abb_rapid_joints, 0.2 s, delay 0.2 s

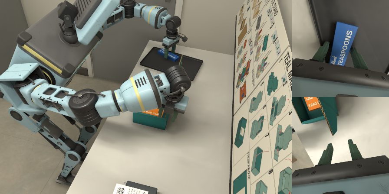R joints 140 23 -86 52 104 -108 -55, 637 -206 184, -9 11 -99, 100 -2 -9, 42. L joints 141 68 -109 89 96 -87 -7, 528 474 24, 0 0 -100, -45 -89 0, 61. Torso joints 297. Base. Camera 702 -868 893, -17 71 -68, 96 26 4
T_ROB_R: MoveAbsJ [139.8,22.8,-86.4,52.3,104.3,-107.5,-55.5], vmax, fine, tool0;
T_ROB_R: g_MoveTo 42.0;
T_ROB_L: MoveAbsJ [140.6,68.2,-108.5,89.2,96.2,-86.9,-6.7], vmax, fine, tool0;
T_ROB_L: g_MoveTo 60.9;
Set_torso [297.0];
Set_base [0.0,0.0,0.0];

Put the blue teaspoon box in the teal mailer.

T_ROB_R: MoveAbsJ [139.7,22.9,-86.5,52.3,104.3,-107.5,-55.5], vmax, fine, tool0;
T_ROB_L: MoveAbsJ [139.7,68.4,-107.7,89.3,95.8,-86.7,-6.7], vmax, fine, tool0;
